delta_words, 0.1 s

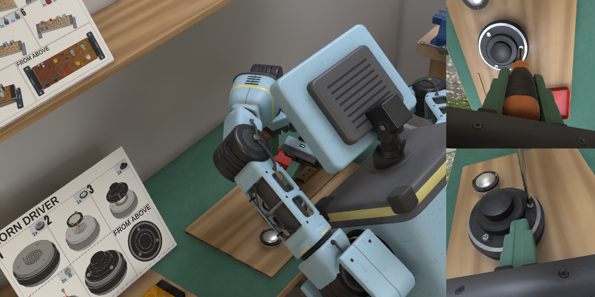R 74 1293 1553, -54 53 -65, -77 -1 64, 0. L 34 1156 1532, 1 100 -1, -50 1 87, 29. Base. Camera 1360, -4 60 80, 100 7 0

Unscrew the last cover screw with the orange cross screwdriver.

R right 1 down 7 tipright 1 L left 1 up 3 away 1 cw 23 close 29 B500500500
